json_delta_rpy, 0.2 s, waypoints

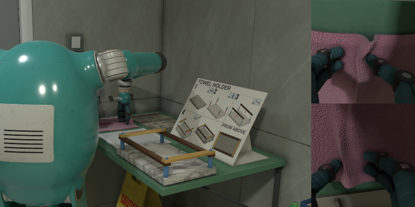R 558 -238 19, 4 2 -100, 87 48 4, 33, tips 0 -42 145, 12 9 147, -12 7 147. L 473 -88 20, 1 1 -100, 86 50 1, 34, tips 0 13 147, 12 -37 147, -12 -39 147. Base. Camera -1331 -395 507, 98 0 -21, 0 -100 3

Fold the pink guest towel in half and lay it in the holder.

{"right": {"position": {"x": -0.3, "y": -0.6, "z": -3.2}, "rotation": {"roll": 0.0, "pitch": 0.1, "yaw": -0.1}, "grip": 0.13, "thumb": {"thumb_x": 0.0, "thumb_y": 1.6, "thumb_z": 0.8}, "index": {"index_x": 0.0, "index_y": -6.0, "index_z": 0.0}, "middle": {"middle_x": 0.0, "middle_y": -6.0, "middle_z": 0.0}}, "left": {"position": {"x": -0.5, "y": 0.2, "z": -3.3}, "rotation": {"roll": 0.1, "pitch": 0.0, "yaw": 0.0}, "grip": 0.05, "thumb": {"thumb_x": 0.0, "thumb_y": -17.6, "thumb_z": -9.6}, "index": {"index_x": 0.0, "index_y": 15.5, "index_z": -3.0}, "middle": {"middle_x": 0.0, "middle_y": 14.5, "middle_z": -2.0}}, "base": {"forward": -0.2, "left": 0.0, "turn_left": 0.0}}
